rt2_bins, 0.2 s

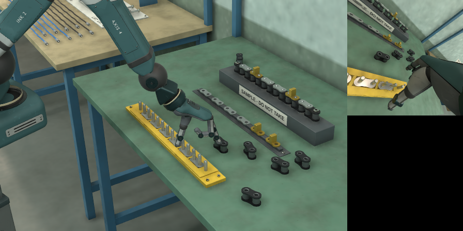R 415 -393 92, -5 -6 -100, 73 -69 0, 68, tips 16 -11 123, 16 102 125, 6 43 78. Base. Camera -566 -1304 950, 60 62 -50, 70 -72 -5

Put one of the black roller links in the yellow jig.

0 128 128 128 128 128 128 67 128 128 128 128 128 128 128 128 128 128 128 128
